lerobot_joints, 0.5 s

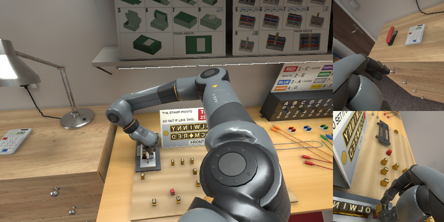R joints 64 76 -82 89 -84 105 4, 427 -350 956, -1 0 -100, -93 -37 1, 0, tips 16 35 123, 24 58 125, 6 45 64, -14 42 56. L joints 42 56 -21 124 51 -99 50, 570 209 1182, 0 0 -100, -100 0 0, 96, tips 17 13 122, 29 -106 123, 6 -107 125, -18 -107 121. Torso joints 725. Base. Head -51 38. Camera 106 -66 1493, 50 -62 -61, -78 -63 0
{"right_j1.pos": 64.3, "right_j2.pos": 75.8, "right_j3.pos": -82.4, "right_j4.pos": 88.7, "right_j5.pos": -84.5, "right_j6.pos": 104.5, "right_j7.pos": 3.9, "right_grip.pos": 0, "right_thumb_x.pos": 15.8, "right_thumb_y.pos": 35.1, "right_thumb_z.pos": 123.3, "right_index_x.pos": 24.4, "right_index_y.pos": 57.6, "right_index_z.pos": 124.9, "right_middle_x.pos": 5.6, "right_middle_y.pos": 44.8, "right_middle_z.pos": 64.2, "right_ring_x.pos": -13.5, "right_ring_y.pos": 42.2, "right_ring_z.pos": 56.4, "left_j1.pos": 42.4, "left_j2.pos": 56.0, "left_j3.pos": -20.6, "left_j4.pos": 123.7, "left_j5.pos": 50.9, "left_j6.pos": -99.2, "left_j7.pos": 50.2, "left_grip.pos": 100, "left_thumb_x.pos": 16.9, "left_thumb_y.pos": 12.6, "left_thumb_z.pos": 122.0, "left_index_x.pos": 29.1, "left_index_y.pos": -106.0, "left_index_z.pos": 123.5, "left_middle_x.pos": 5.6, "left_middle_y.pos": -106.9, "left_middle_z.pos": 124.6, "left_ring_x.pos": -18.0, "left_ring_y.pos": -107.0, "left_ring_z.pos": 121.0, "t1.pos": 725.2, "forward.pos": 0.0, "left.pos": 0.0, "turn_left.pos": 0.0, "pan.pos": -50.9, "tilt.pos": 37.6}

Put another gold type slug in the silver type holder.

{"right_j1.pos": 63.1, "right_j2.pos": 74.8, "right_j3.pos": -82.8, "right_j4.pos": 87.8, "right_j5.pos": -85.3, "right_j6.pos": 102.9, "right_j7.pos": 3.7, "right_grip.pos": 0, "right_thumb_x.pos": 20.8, "right_thumb_y.pos": 48.1, "right_thumb_z.pos": 119.3, "right_index_x.pos": 23.4, "right_index_y.pos": 44.9, "right_index_z.pos": 120.1, "right_middle_x.pos": 5.6, "right_middle_y.pos": 44.8, "right_middle_z.pos": 63.2, "right_ring_x.pos": -13.5, "right_ring_y.pos": 43.2, "right_ring_z.pos": 56.4, "left_j1.pos": 42.4, "left_j2.pos": 56.0, "left_j3.pos": -20.6, "left_j4.pos": 123.7, "left_j5.pos": 50.9, "left_j6.pos": -99.2, "left_j7.pos": 50.2, "left_grip.pos": 100, "left_thumb_x.pos": 16.8, "left_thumb_y.pos": 12.6, "left_thumb_z.pos": 122.0, "left_index_x.pos": 29.1, "left_index_y.pos": -106.0, "left_index_z.pos": 123.5, "left_middle_x.pos": 5.6, "left_middle_y.pos": -106.9, "left_middle_z.pos": 124.6, "left_ring_x.pos": -18.0, "left_ring_y.pos": -107.0, "left_ring_z.pos": 121.0, "t1.pos": 725.2, "forward.pos": 0.0, "left.pos": 0.0, "turn_left.pos": 0.0, "pan.pos": -50.7, "tilt.pos": 37.6}
